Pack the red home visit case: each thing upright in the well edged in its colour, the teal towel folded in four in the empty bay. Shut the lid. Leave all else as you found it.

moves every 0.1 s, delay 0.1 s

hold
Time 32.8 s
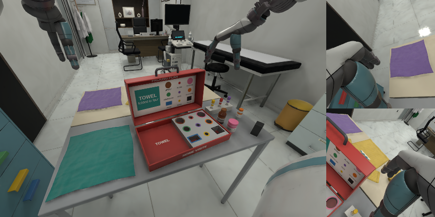C535 R564540399500600500432500574119t521486652i530630654m506630655e633453285 L417530366500600500568500426119t521513652i530370654m506370654e385514250 E459536

E504507
E514523
E522536
E521536
hold
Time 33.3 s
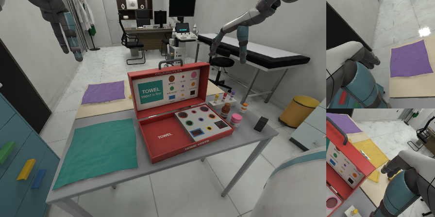C538 R570539397500600500435500576119t521486652i530630654m506630655e635452281 L422528370500600500565500424119t521513652i530370654m506370654e385512255 E461539

hold
hold
hold
hold
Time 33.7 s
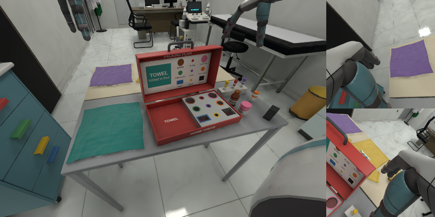C543 R578537395499600500439500579119t521486652i530630654m506630655e638450275 L429527375500600500561500421119t521513652i530370654m506370654e387511262 E464544

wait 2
B499498501
B495494504
B490488509
B484481514
B480474518
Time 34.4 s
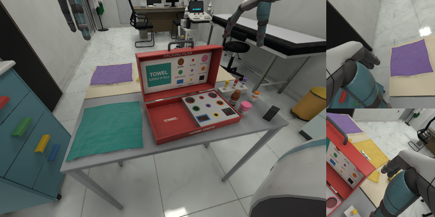C543 R578537395500600500439500579119t521486652i530630654m506630655e638450275 L429527375500600499561500421119t521513652i530370654m506370654e387511263 E464544

B476469521
B473466524
B471463526
B470461528
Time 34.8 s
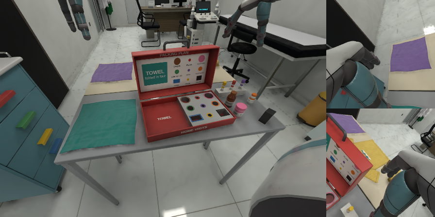C543 R578537395500600500439500579119t521486652i530630654m506630655e636450274 L429527375500600500561500421119t521513652i530370654m506370654e385511264 E464544

B470461528
B471462527
B473464525
B475467523
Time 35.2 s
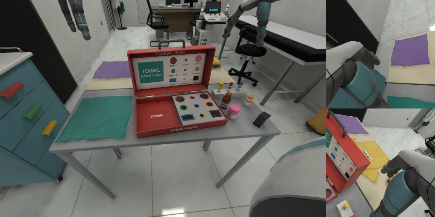C543 R578537395499600500439500579119t521486652i530630654m506630655e636450275 L429527375500600500561500421119t521513652i530370654m506370654e385511264 E464544

B478472520
B482478516
B487484512
B492490508
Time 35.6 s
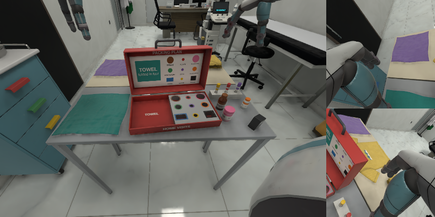C543 R578537395499600500439500579119t521486652i530630654m506630655e636450275 L429526375499600500561500421119t521513652i530370654m506370654e385511263 E464544

hold
hold
hold
hold
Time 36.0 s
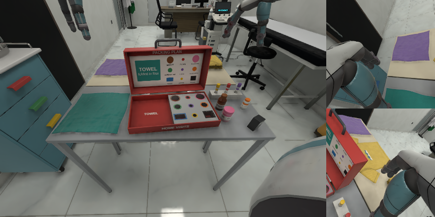C543 R578537395499600500439500579119t521486652i530630654m506630655e638450275 L429527375500600500561500421119t521513652i530370654m506370654e387511262 E464544

hold
hold
hold
hold
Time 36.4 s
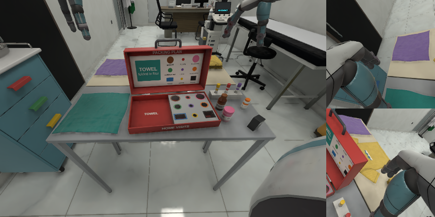C543 R578537395499600500439500579119t521486652i530630654m506630655e637450275 L429527375500600500561500421119t521513652i530370654m506370654e387511262 E464544

R500506508497500501500t500501500i500499500m500499500
R500513517493500502500t500504501i500496501m500496500
R500521527488499503500t500507501i500493501m500493500
R500526534486499504500t500509501i500491501m500490500
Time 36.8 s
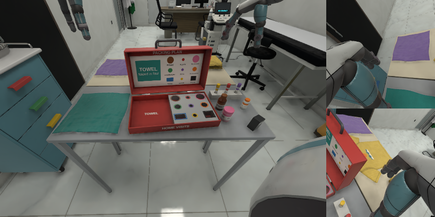C543 R578540399498600493439504579118t521489652i530627654m506628654e638452281 L429526375500600500561500421119t521513652i530370654m506370654e387511263 E464544

R499528538484499504500t500511500i500490500m500489500
R499529538484500504500t500511500i500490500m500489500
R499528536485500504500t500511500i500490500m500489500e492538559
R499527533486500504500t500511500i500490500m500489500
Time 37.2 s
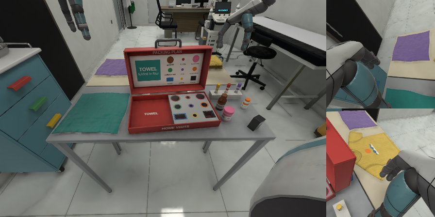C543 R578549410494596474438517576095t522500653i530615655m506616654e635464304 L429527375499600500561500421119t521513652i530370654m506370654e387511262 E464544

R500522527489499503500t500506500i500491500m500495500
R500516520492500502500t500505500i500497500m500495500
R500508510496500501500t500499500i500501500m500499500
Rt500509500i500496500m500496500
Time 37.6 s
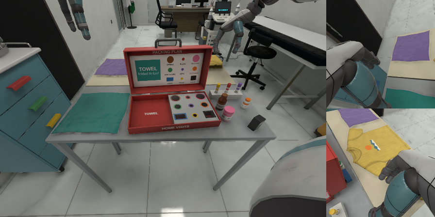C543 R577559421490590457436528572075t522510653i530605655m506606654e631476321 L429527375500600500561500421119t521513652i530370654m506370654e387511262 E464544

Rt500501500i500499500m500499500
Rt500504500i500498500m500498500
Rt500498500
E509497
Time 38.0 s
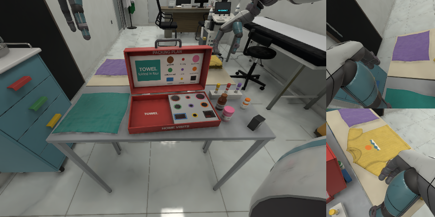C543 R577559422490590457436527572070t522514653i530604655m506604655e630477323 L429526375500600500561500421119t521513652i530370654m506370654e387511262 E464544

E533491
E565482
E593475
E604472
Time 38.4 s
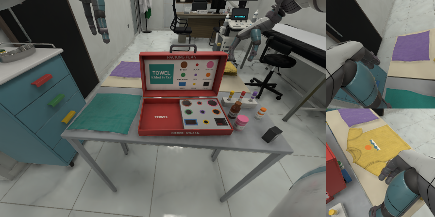C541 R603560409484590459447527580071t522513653i530604655m506604655e642478303 L450527384500600500549500413119t521513652i530370654m506370654e392511278 E472542

E593476
E562484
hold
hold
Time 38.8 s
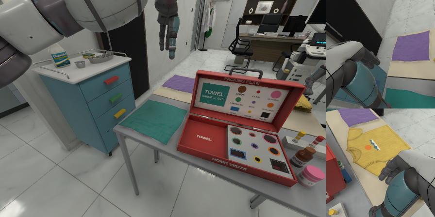C536 R660562362471590467478527594071t522513653i530604655m506604655e659480249 L507529391500600500516500401119t521513652i530370654m506370654e416513312 E493536

hold
hold
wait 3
B496497498
B489491495
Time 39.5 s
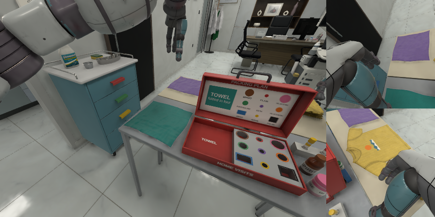C535 R663562358470590468481527594071t522513653i530604655m506604655e660480246 L511529391500600500513500401119t521513652i530370654m506370654e418513314 E494536

B480483491
B472476487
B465471484
B461467482
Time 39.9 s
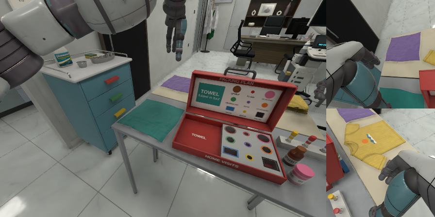C535 R663562358470590467481528594071t522513653i530604655m506604655e658480248 L511529391500600500513500401119t521513652i530370654m506370654e416513315 E494536

B458465481
B456464481
B456464481
R500499500 B459466482
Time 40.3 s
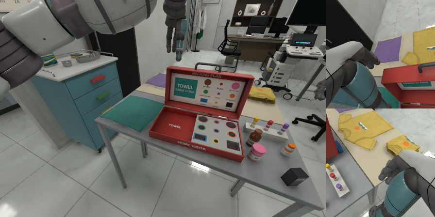C535 R663562358470590468481528594071t522513653i530604655m506604655e657480248 L511529391499600500513500401119t521513652i530370654m506370654e415513316 E494536

B463469483
B469474486
B476480489
B484487492
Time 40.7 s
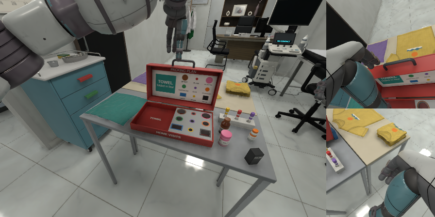C535 R663562358470590468481527594071t522513653i530604655m506604655e657480248 L511529391499600500513500401119t521513652i530370654m506370654e416514316 E494536

B492494496
hold
hold
hold
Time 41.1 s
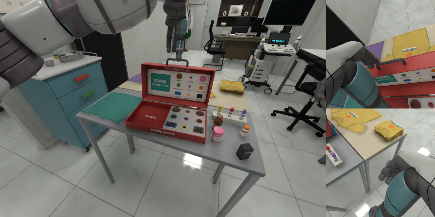C535 R663562358470590468481527594071t522513653i530604655m506604655e660480246 L511529391499600500513500401119t521513652i530370654m506370654e418513315 E494536

hold
hold
hold
hold
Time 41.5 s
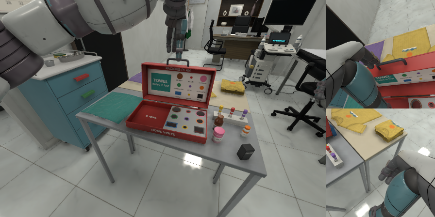C535 R663562358470590468481527594071t522513653i530604655m506604655e659480246 L511529391499600500513500401119t521513652i530370654m506370654e418514315 E494536

hold
hold
hold
Rm500499500
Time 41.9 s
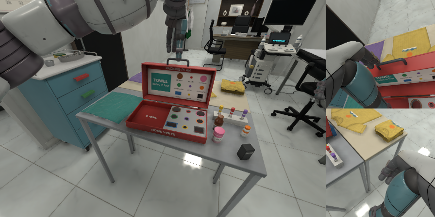C535 R663562358470590468481527594071t522513653i530604655m506604655e660480246 L511529391500600500513500401119t521513652i530370654m506370654e418513314 E494536

Rt500495501i499506501m500488496
Rt500486501i496515501m501465479
Rt500479500i493521499m502455457
Rt500479498i493518497m502465450
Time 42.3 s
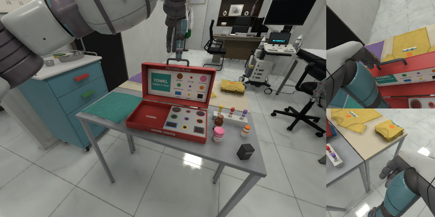C535 R663562358470590468481527594073t521504654i527615656m507579643e659480246 L511529391500600500513500401119t521513652i530370654m506370654e418513314 E494536

Ri495511497m502484463
Ri498504498m501496480
Rm500499491
hold
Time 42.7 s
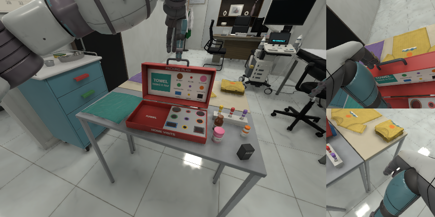C535 R663562358470590468481527594084t521487652i521628653m508554596e659480246 L511529391499600500513500401119t521513652i530370654m506370654e418513315 E494536

Rt500505501i500493502m500500498 Lt500499500i500501500m500501500
R498502501504500500500t500508501i500489502 L492501494498498498500t500496501i500504501m500504500
R496504502509500501500t500511501i500487502 L482502486496495494500t500493501i500507501m500508500
R493506503514500502500t500511500i500488500 L469502477494492491500t500491501i500509501m500510500
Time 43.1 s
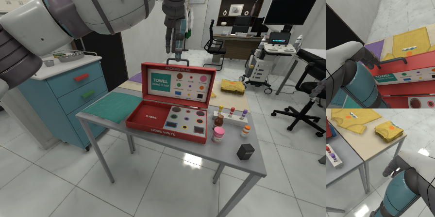C535 R662562358470591471481524595074t522493653i521620655m508554593e660480245 L509530390501600498515498401118t522511652i530373654m506372654e417514314 E494536

R491507503518500502500t500511500i500489500 L461502470492490488500t500489500i500510500m500511500e457510486
R490509504520500502500t500511500i500489500 L456503467490489487500t500489500i500511500m500511500e449503479
R489510504521500503500t500511500i500489500 L455504466489488486500t500489500i500510500m500511500e447508476
R489511505521500503500t500512500i500489500 L455504466489488486500t500489500i500510500m500511500e451514476
